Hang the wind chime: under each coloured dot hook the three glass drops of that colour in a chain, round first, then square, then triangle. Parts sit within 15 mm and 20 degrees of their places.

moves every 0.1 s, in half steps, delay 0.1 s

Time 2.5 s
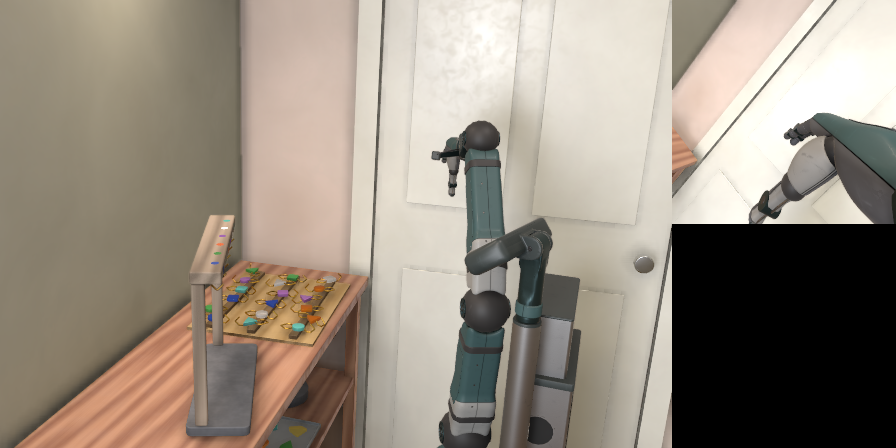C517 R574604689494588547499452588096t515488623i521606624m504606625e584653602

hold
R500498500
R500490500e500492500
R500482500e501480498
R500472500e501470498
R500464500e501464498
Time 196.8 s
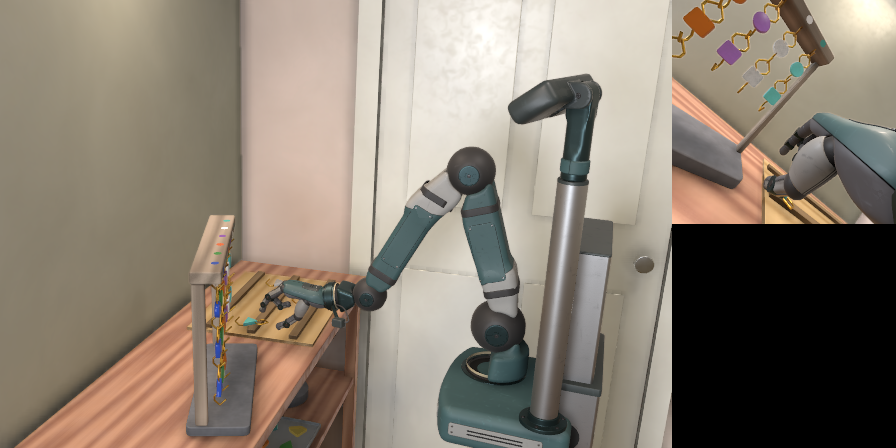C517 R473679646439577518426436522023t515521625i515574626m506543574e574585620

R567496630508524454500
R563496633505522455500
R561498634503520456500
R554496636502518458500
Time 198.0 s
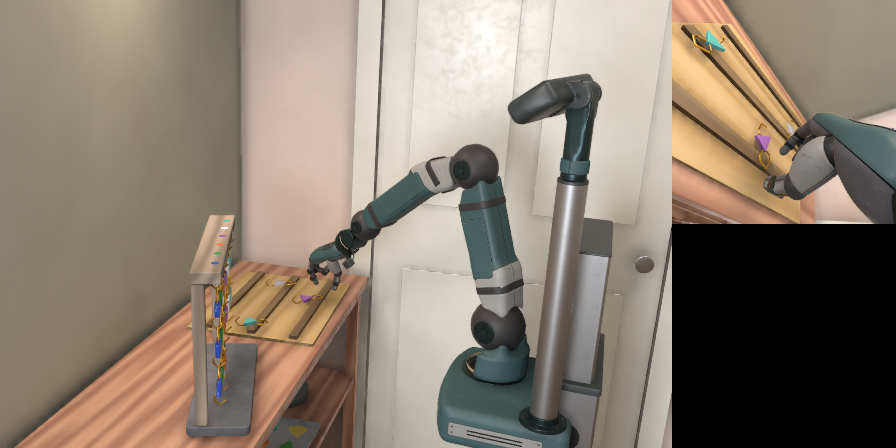C517 R501684708506596529410493544023t515521625i515574626m506543574e578586631

hold
hold
hold
R500510500
R500520500
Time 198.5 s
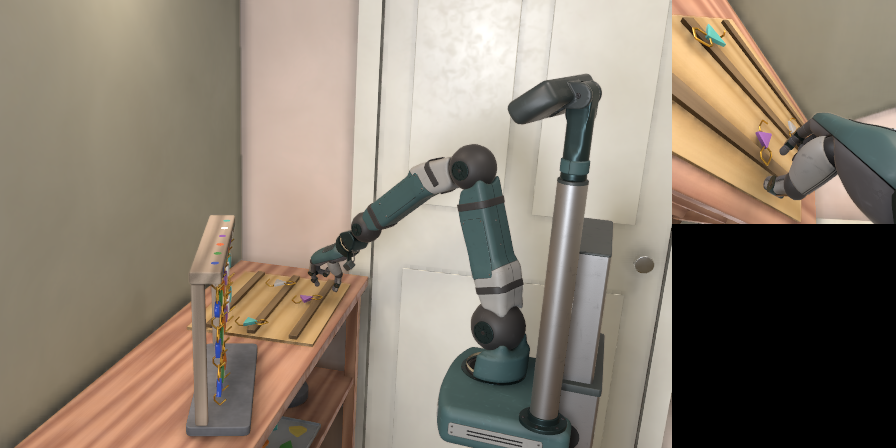C517 R501685708506596529410492544023t515521625i515574626m506543574e577586632

R500530500
R501530498
R500526489
R498516480500496500500
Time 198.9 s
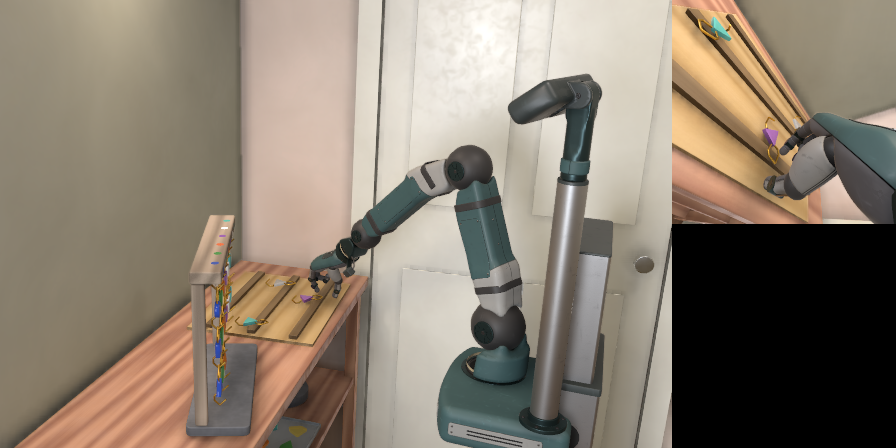C517 R501690708506596529410492544023t515521625i515574626m506543574e575587634

R495508471500494500500
R490502467500494500500
R484500467500492500500
R481500470500492500500
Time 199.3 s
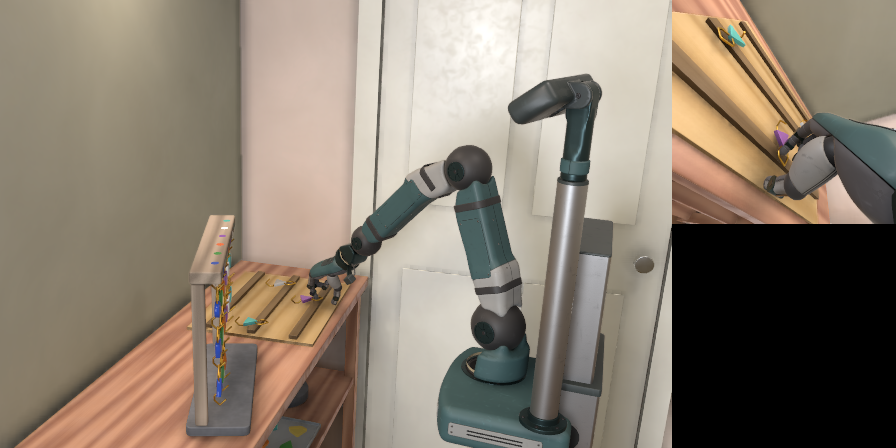C517 R500692703505596529409492541023t515521625i515574626m506543574e575587633

R478502471500492500500
R477500475498492499500
R479500480
R484500486500496500500
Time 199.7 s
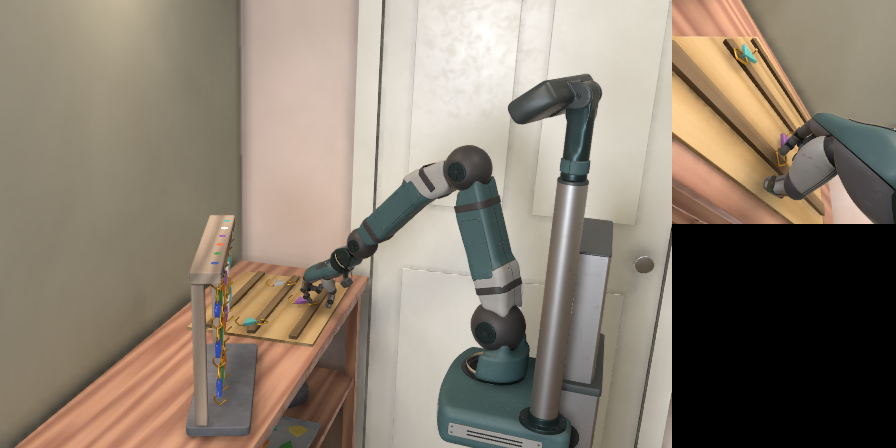C517 R496692698504595529407493536023t515521625i515574626m506543574e574587631

hold
R497500497
hold
hold
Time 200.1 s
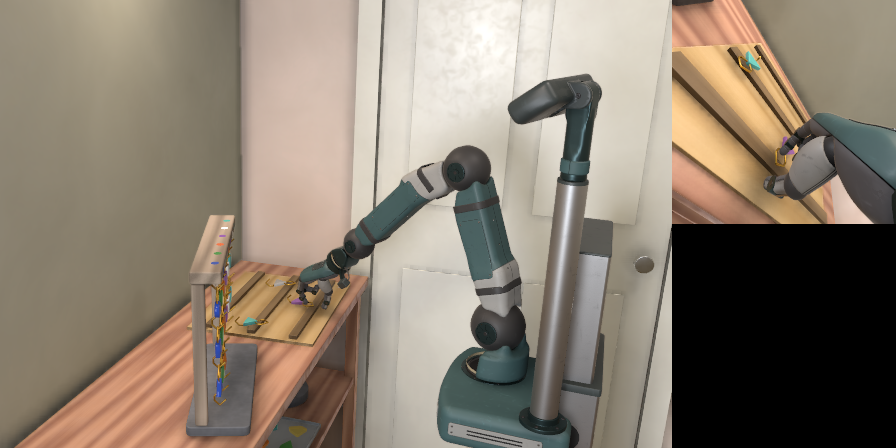C517 R494692696503596529406493534023t515521625i515574626m506543574e574587631

Rt500499500
R502492501
R501482503500502500500
R498472506495506502500
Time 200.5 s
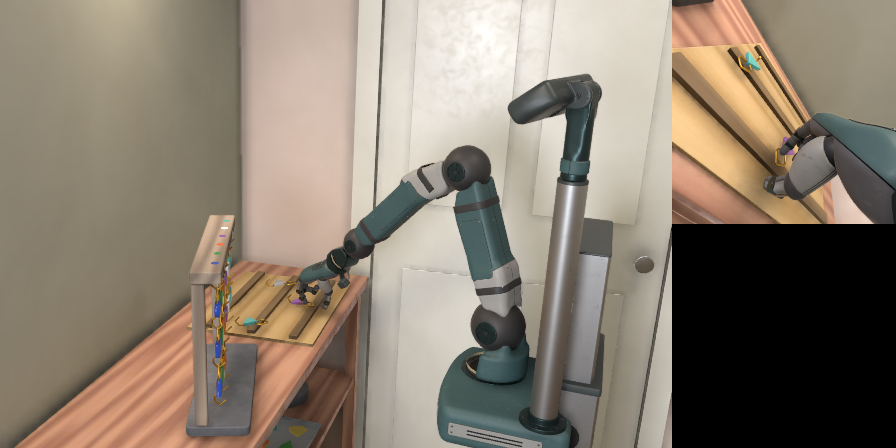C517 R494692696503596529406493534023t515520625i515574626m506543574e575587631

R492470510490512503500
R486478516483520507500
R482490521478526509500
R477498524475530510500
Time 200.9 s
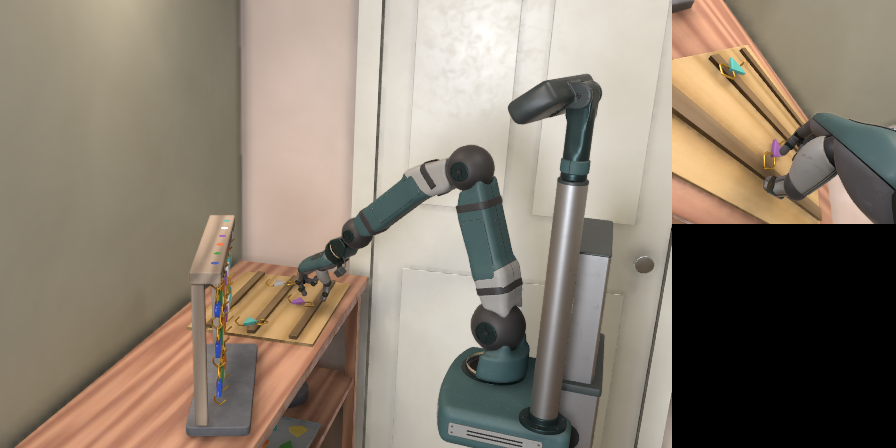C517 R492687698502598520411493544023t515520625i515574626m506543574e574587632

R477502524475532510500
R477504524475532510500
R479508524478532509500
R482516521480528508500
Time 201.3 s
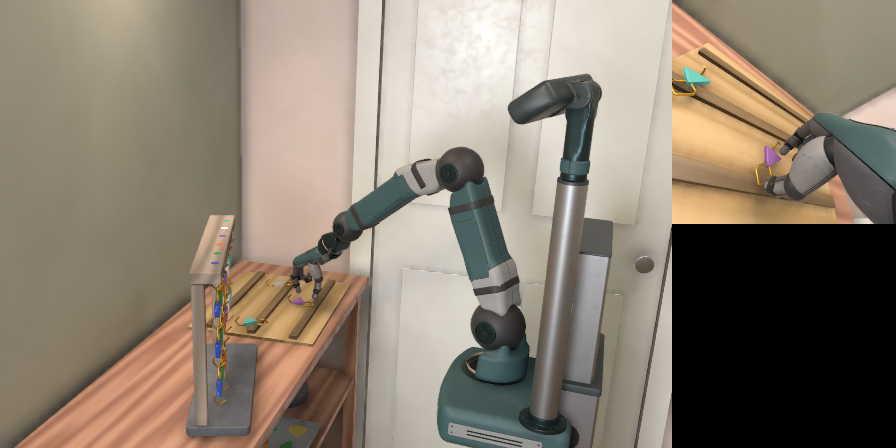C517 R487687702498600503423497564023t515520625i515574626m506543574e569589636

R486522516485522507500
R493524508492512504500
R499524504
R500518500
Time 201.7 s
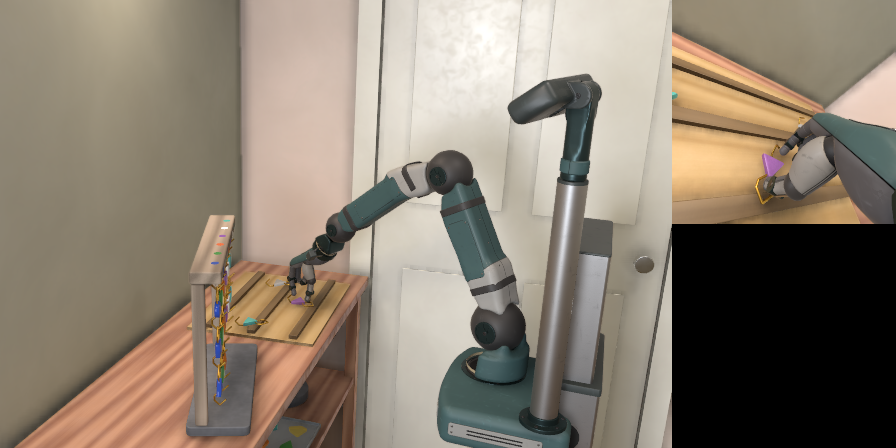C517 R485691704494600494432501574023t515520625i515574626m506543574e566591639

R500512500500500500500t500507500i500494500
R500506500t500503500i500497500
Rt500505499i500495499m500500498
Rt500505500i500494500m500500501
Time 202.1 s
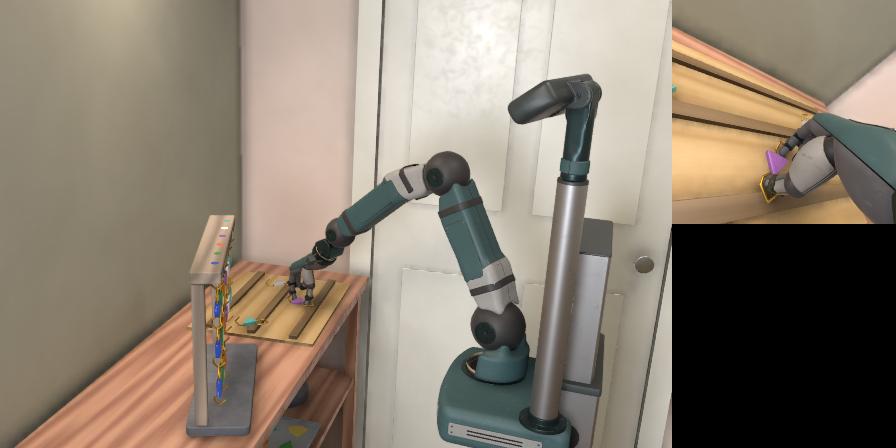C517 R485694704494600494433501574018t515524625i515570626m506543574e565592640

Ri500495500
Rt500501500i500499500m500500501
Rt500502499i500498499m500501498
Rt500505499i500495499m500500497
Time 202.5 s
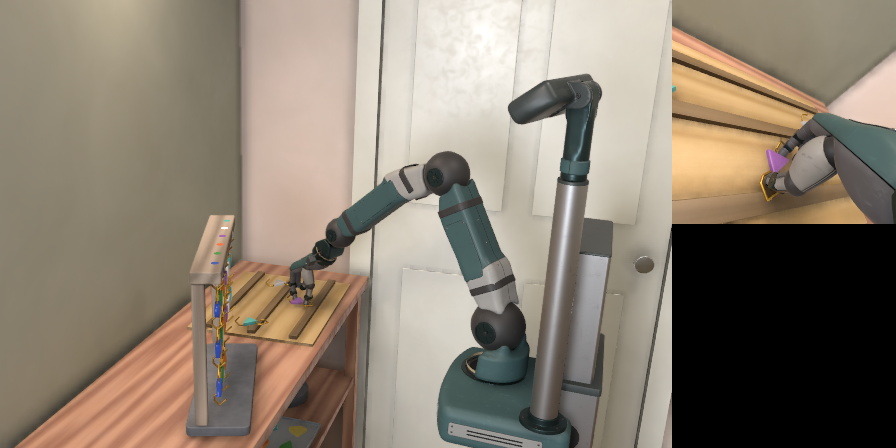C517 R485694704494600494433501574016t515525625i515568626m506543574e565592640

Rt500506499i500494499m500500497
Rm500500497
Rm500500497
R500498500
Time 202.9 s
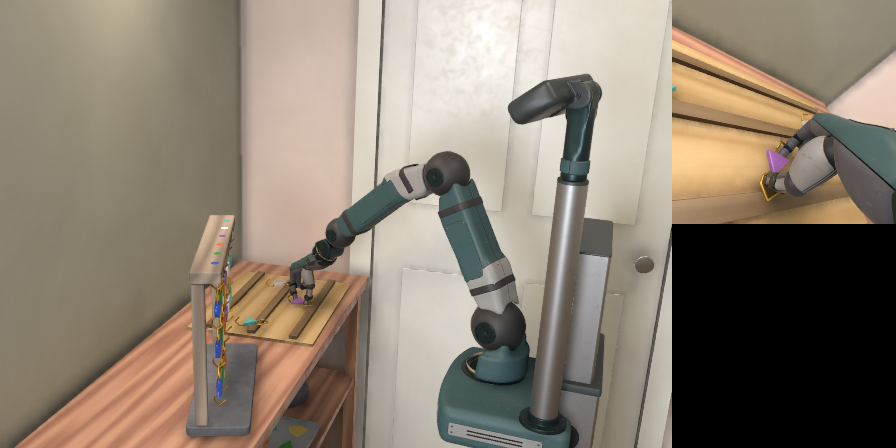C517 R485694704494600494433501574015t515526624i515568626m506543571e565592640

R501488498
R499476496503496499500
R497462484508486496500
R495454473515474495500
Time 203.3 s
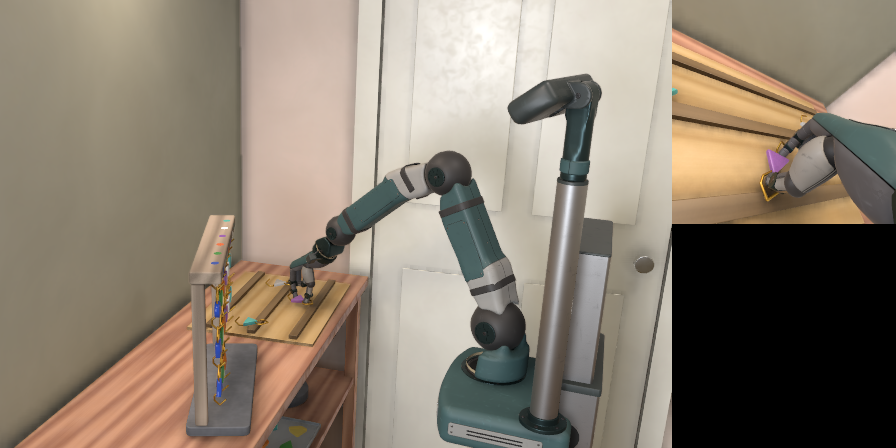C517 R485691704495600495431500572015t515526624i515568626m507543569e567591638

R492458457522462491500
R490466444529452489500
R488476432534442487500
R487484423539436486500
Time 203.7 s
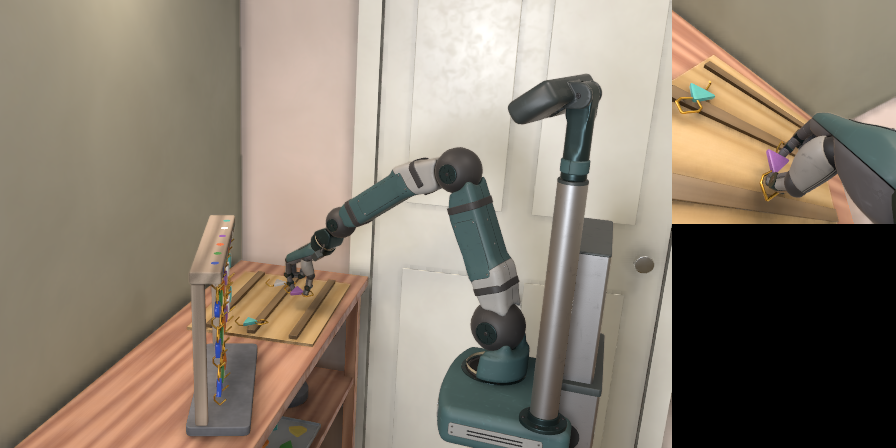C517 R484683697500600509416495554015t515526624i515568626m507543569e571588633

R486492419543434486500
R488496415545432486500
R488496413545432486500
R487496411545432486500
